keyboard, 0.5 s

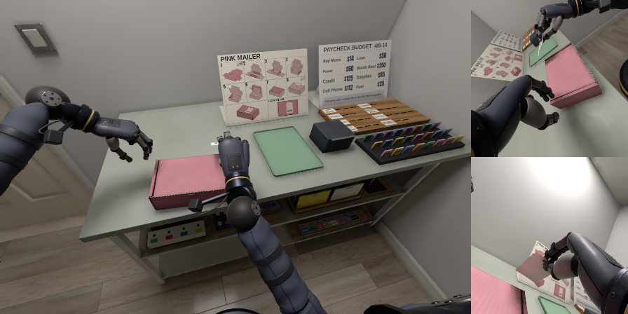R -33 365 423, -14 43 89, -7 -90 43, 0, tips 15 41 123, 23 52 124, 6 50 125, -10 43 56, -22 42 51. L -292 399 407, 7 100 3, -95 7 -31, 31, tips 15 -24 124, 24 -70 125, 6 -70 125, -10 -40 66, -21 -39 59. Base. Head -12 45. Camera 1330, 0 70 71, 100 0 0

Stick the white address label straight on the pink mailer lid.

R> a82 s17 i1 e1 j1
